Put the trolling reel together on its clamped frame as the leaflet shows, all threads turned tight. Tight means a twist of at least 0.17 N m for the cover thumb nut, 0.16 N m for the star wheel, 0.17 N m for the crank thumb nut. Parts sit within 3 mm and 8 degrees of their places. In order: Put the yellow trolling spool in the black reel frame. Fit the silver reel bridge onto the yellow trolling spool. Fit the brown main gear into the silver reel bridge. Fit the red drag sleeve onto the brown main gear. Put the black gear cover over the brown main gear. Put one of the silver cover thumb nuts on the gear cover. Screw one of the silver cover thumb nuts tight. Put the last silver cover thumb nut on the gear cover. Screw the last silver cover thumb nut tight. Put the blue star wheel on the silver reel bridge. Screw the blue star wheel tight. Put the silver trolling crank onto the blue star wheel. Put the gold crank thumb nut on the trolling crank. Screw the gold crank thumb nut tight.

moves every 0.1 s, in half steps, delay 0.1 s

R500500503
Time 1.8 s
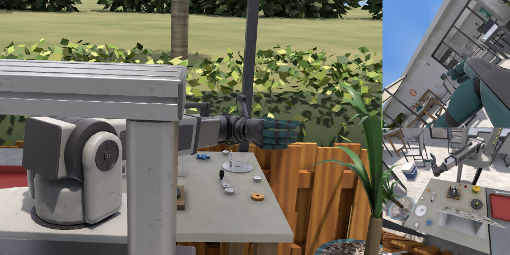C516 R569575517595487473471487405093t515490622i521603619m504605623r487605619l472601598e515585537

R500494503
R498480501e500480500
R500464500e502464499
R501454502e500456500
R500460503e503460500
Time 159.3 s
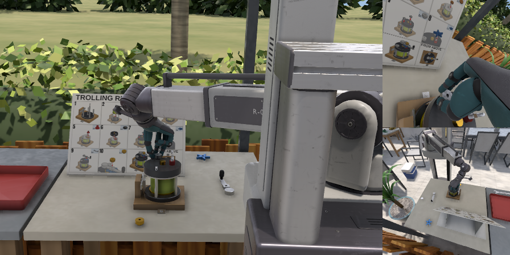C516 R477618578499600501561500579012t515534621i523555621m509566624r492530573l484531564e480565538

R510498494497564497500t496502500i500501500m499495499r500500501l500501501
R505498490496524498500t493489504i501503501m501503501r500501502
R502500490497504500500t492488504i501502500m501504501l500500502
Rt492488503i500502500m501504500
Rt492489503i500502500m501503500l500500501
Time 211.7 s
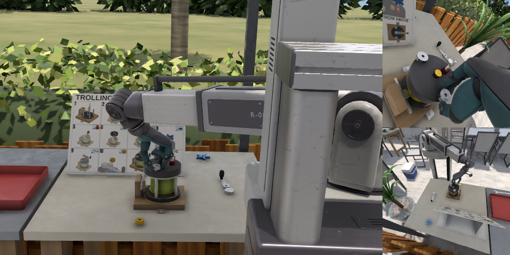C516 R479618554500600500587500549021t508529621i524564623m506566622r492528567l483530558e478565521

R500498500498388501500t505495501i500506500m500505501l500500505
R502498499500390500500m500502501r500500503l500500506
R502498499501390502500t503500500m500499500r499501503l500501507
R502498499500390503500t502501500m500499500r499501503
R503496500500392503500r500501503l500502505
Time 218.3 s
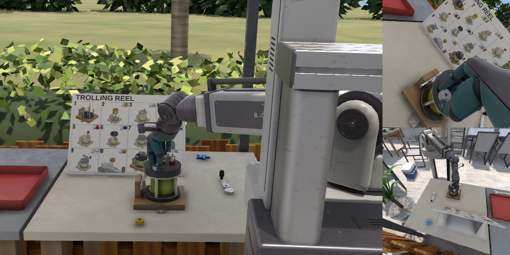C516 R478618553500600499473501596015t509532621i523559622m506565623r492530573l483531564e509564512

R508500506502610499500t511528487i499492497r500499496l501500496
R511500507500610497500t513527488i499495498r500499496
R514498504500610497500t504522490m498479491r500499496l500500498
R514498498499610498500t496515493i499498500m497478490r500500496l500500498
R510498494496592498500t496502499i499497499m498490496r500500498l500500499
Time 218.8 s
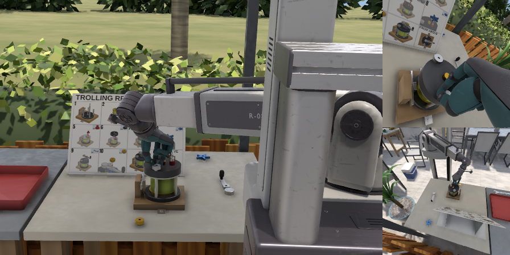C516 R478618555499600501560500580000t523545617i523553620m508564623r492529568l484530559e483565517

R503500492496548498500t497493503i500497499m501503501r500500501l500500501
Rt497493503m504505501r500500502
Rt496492503i500498499m501505501
Ri500499499m501503500
Rt495491503m501503500
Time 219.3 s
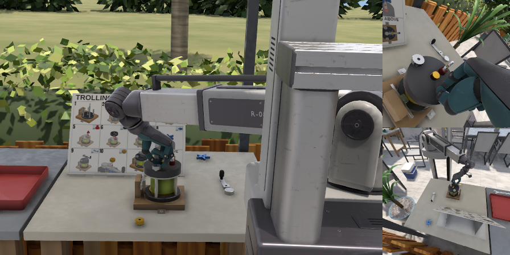C516 R480618555500600501592500539000t527548615i523556621m507564623r492528568l483530558e476565525

Rt494486504i500502499m501505500
Rt489474506i500511501m500506500r500500503l500501504
Rt487469508i501515502m499503500l500500505
Rt485466508i500512502r500501503l499501509
R502506499499498498500t483473503i500505501r500501503
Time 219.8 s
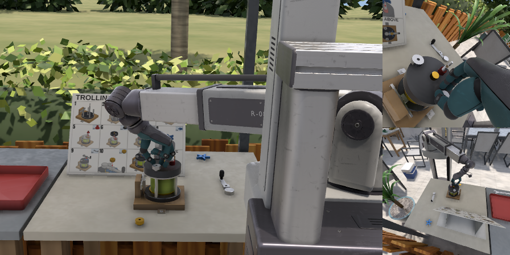C516 R479617555500600501592500539012t527541616i524564621m507572623r492528570l483531561e475565525

Rt496499500i499499500r499501503l500501505
Rt502510499i500499500r499501503
Rt505513500i500499500r499501503l500501502
Rl500501502
Rr500501502l500501502
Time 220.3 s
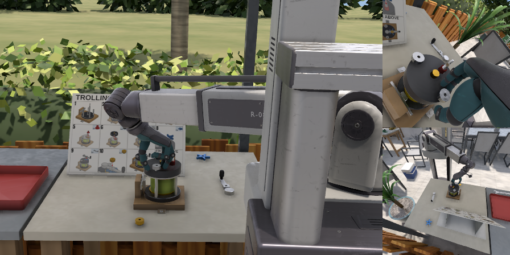C516 R479618554501600500592499539035t514521622i524571623m507572623r491530576l482531569e475565525

hold
R501498502498480501500
R501498502498436501500
R500500500500402500500
R502500499500392500500
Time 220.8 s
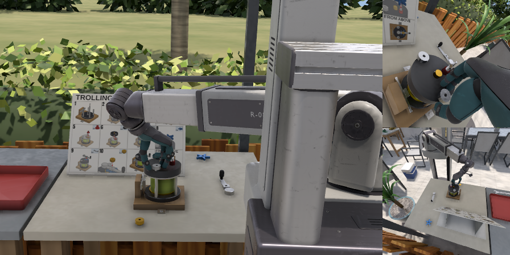C516 R479618554500600499586500551032t515524622i524571623m507572623r491531578l481532570e479565521

R502498499500392500500t500504500i500497500m500497500
R502498499500390500500t500507500i500494500m500493500
R502498499500388503500t500510500i500491500m500490500
R502498499500390503500t500505500i500495500m500495500
R501496502500412503500t500499500i500495500m499500500
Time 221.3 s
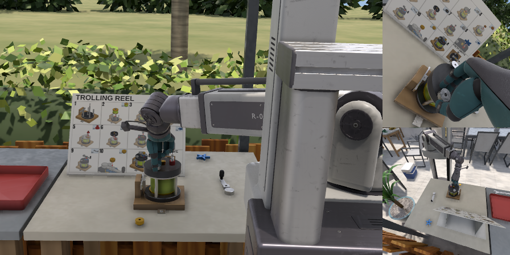C516 R479619553502600499491501600021t515529623i524565623m507565623r491531578l481532570e504564512

R503496503501456504500t500512496i499495499m499492497r500500498l501500499
R503498503500508503500t501525489i498489497m499487494r500499496l502499496
R503500503498562501500t503534483i497486495m499483492r500499496
R503500503500596500500t502528487i498488496m500486494r500499496l502499496
R504500505503608500500t503522491i499492498m500487495r500499496l502500496
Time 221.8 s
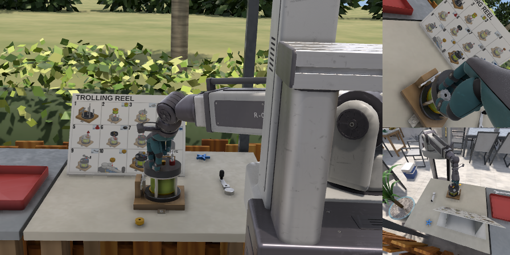C516 R479618553501600499464501593015t516532622i524560622m506564623r492531576l482532568e508564512

R505500506503612500500t507524489i498491497m500483493r500499496l501500496
R508500506500612500500t511526488m499482492r500499496l501499496
R507500505499610498500t514528488i497489497m499482492r500499496l500499496
R505500503499610498500t513528488i497489497m499485493r500499496
R503500503499590498500t508516495i499494498m500492497r500500499l500500499
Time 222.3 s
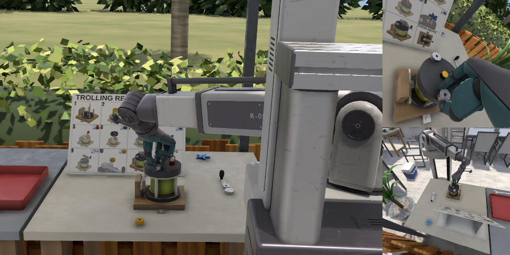C516 R479618554499600500568500573015t509531621i524560622m506563623r492529570l483530561e484565517

R500500506499548498500t503501500i500499500m500501501r500501502l500501502
Rt504499501i500500499m500502501
R500500503t505498501i500501500m500502500
Rt504499500i500502500m500502500
R501500502i500504500
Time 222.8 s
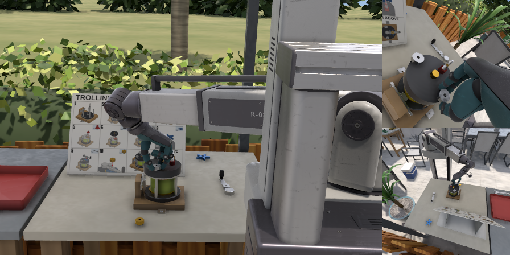C516 R479618554501600501592499540018t507529622i524562623m506564623r492530571l483531561e475565525

Rt501496499i500505499m500505499
Rt504492500i500507500m500507500r500500503l500500504
Rt505495500m500505500r500501503l500500505
Rr500501503l500500503
Rt503501500r499501503l500500502
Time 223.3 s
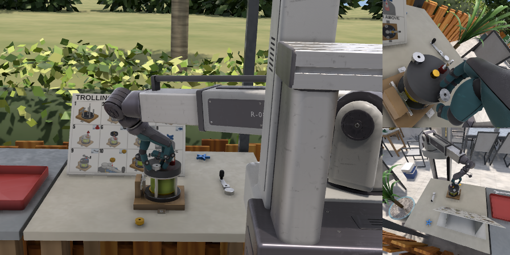C516 R479618554500600500592499540032t512523622i524569623m506571623r492530573l483531564e475565525

Ri499501500r499501503l500501502
Rl500501502
Rr500500502l500501502
Rl500501504
R501500502500480500500l500501502
R501500502500436500500l500501502
R500498500498404501500
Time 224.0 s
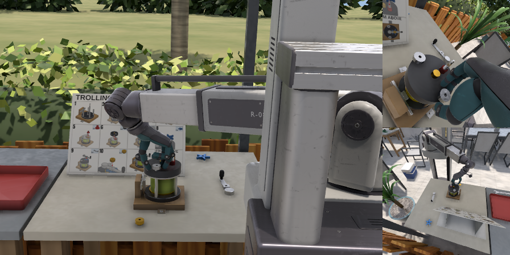C516 R479618554500600500591500542032t515524622i523571623m506571623r491531578l482532569e476565524

R502498499500392500500
R502500499500390500500t500502500i500498500m500497500l500500501
R502498499500390500500t500506500i500494500m500494500
R502498499501390502500t500509500i500491500m500491500
R503498500500392503500t500504500i500495500m500499500
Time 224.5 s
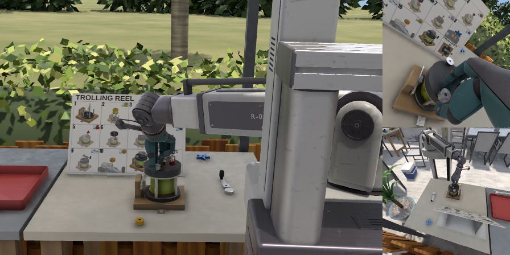C516 R479618554502600499512501599027t515526622i523568623m506568623r491531579l482533570e498565512

R504496502500412503500t501512496i499495498m500494497r500499497l500499499
R503496503501454504500t503524490i498489497m499487494r500499496l501499496
R503498503501508504500t503533483i498484494m499483492r500499496
R503500503500562503500r500499496l502500496
R503500503500596500500t502533483i498485495m500483493r500499496l501500496
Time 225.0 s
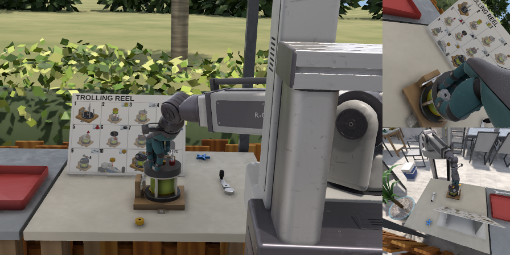C516 R479618553501600500458500591015t517532621i523561622m505563622r491530576l483532567e512564513

R504498505500610500500t503526488i498490497m500485494r500499496l501500496
R505500506500612500500t507525488m499483493r500499496l501499496
R505500506500612500500t511528487i497489497m499482492r500499496l501500496
R505500506499610498500t514530485i497487496m499482492r500499496l500500496
R501500504499610498500t516529486m500486494r500499496
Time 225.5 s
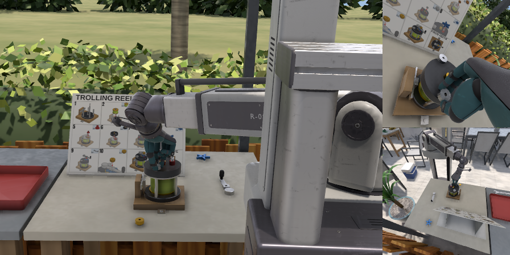C516 R479618554500600500543500590014t507533620i524561622m506564622r492529571l484531561e489565514

R500500506499590498500t511517494i498492498m499493497r500500499l500500499
R498498507499546498500t502501500i500499500m500501500r500501502l500500502
Rt502498501i500501500m500502500
R500500503497502500500i500502500m500501500
Rt503499500m500501500
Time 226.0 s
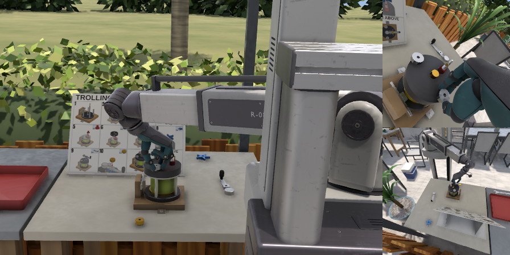C516 R480618554501600501592499540014t503533620i524561622m506563622r492529569l483531559e475565525

Rt503499500i500502500m500501500
Rt503496500i500505500m500504500
Rt507492500i500508500m500508500r500501503l500500504
Rt508493501r500501506l499501505
Rt506497501m500503500r500502506l499501508
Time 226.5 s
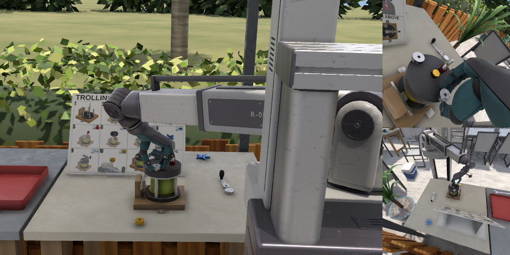C516 R479618554501600500592499539023t507528620i524566622m506567622r492529570l483531560e475565525

Rt503500501m500499500r500501504l499501506
Rt502501501m500499501l500501505
Rr500500501l500500503
hold
hold
R503484503
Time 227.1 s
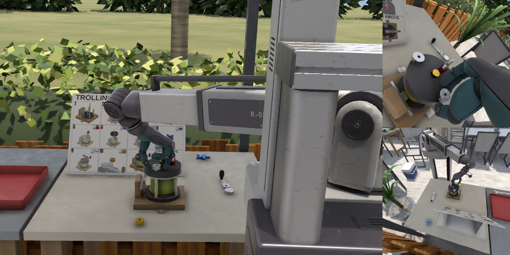C516 R479618554501600500592499539032t515524622i524571622m506571623r492531578l482532570e475565525

R503470503
R503464500
R503464500
R501478502
hold
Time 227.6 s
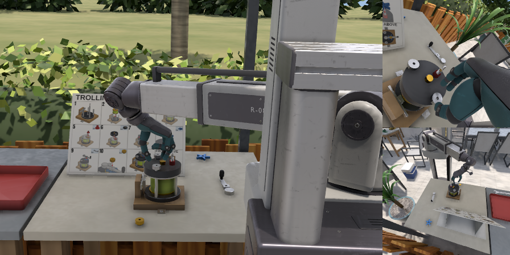C516 R479611554501600500592500539032t515524622i524571622m506571623r492531578l482532570e475559525

hold
hold
R504476507501498502500t500496500i499504501m500504500
R509454516504494505500t500492500i499508501m500507500
R520448541512480511500t500490500i500510500m500510500
R529452567521464516500t500489500i500510500m500511500
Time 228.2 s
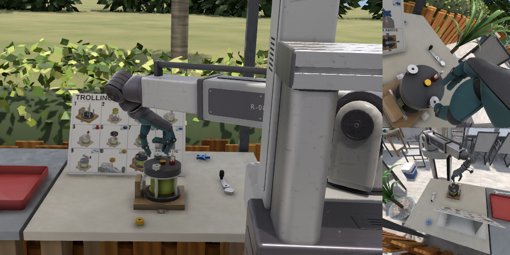C516 R480605555499600501591500541040t515520622i524575623m506575623r492531578l482532570e477554525

R538468584530460516500t500489500i500510500m500511500
R540488592531462515500
R539504598531462508500
R539514598528466502500i500501500
R539522598521468497500
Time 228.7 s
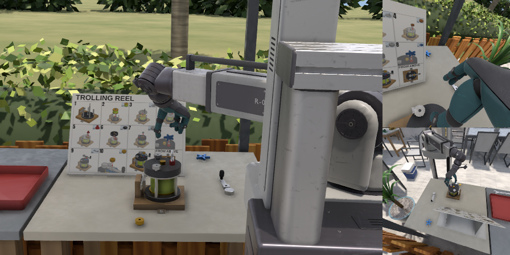C516 R488599578483596521571497570067t515507622i524588623m506589623r492531578l482532570e498552529

R539526601515468493500
R536528598512470490500
R536532598511472488500
R535536596511472488500
R535538596508472488500
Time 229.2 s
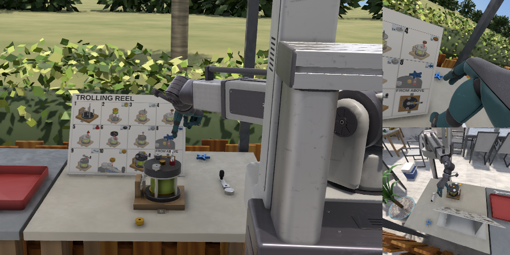C516 R498606605483594529548482586067t515506622i524589623m506589623r492531578l482532570e512562545

R538542597507472486500
R535542593505472488500
R534546595501470486500
R534546595494470484500
R534548595486470483500
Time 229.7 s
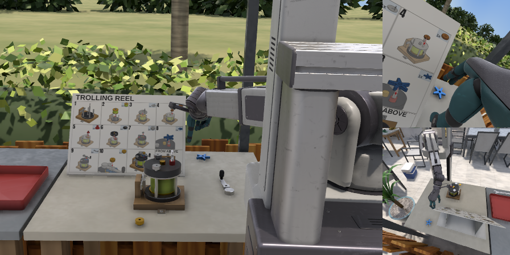C516 R507617631488595528520475595067t515506622i524589623m506589623r492531578l482532570e523573568

R534552592480468483500
R533556590477466483500
R530558585476466484500
R523556564479474491500
R515548542485484495500
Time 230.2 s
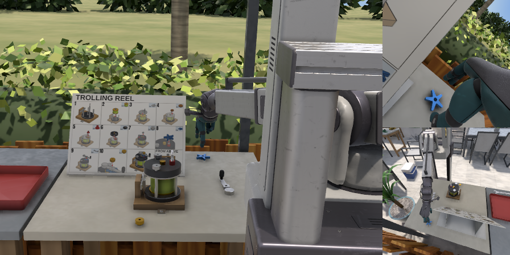C516 R516632654498600507487493599067t515506622i524589623m506589623r492531578l482532570e532579600

R507526520
R504508507
R503500500
hold
R503502500
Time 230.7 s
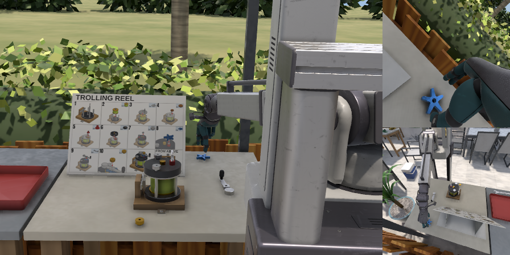C516 R518638659500600500479500598067t515506622i524589623m506589623r492531578l482532570e534583609

R504522499
R504544499
R503550497
R502544499
R503526500
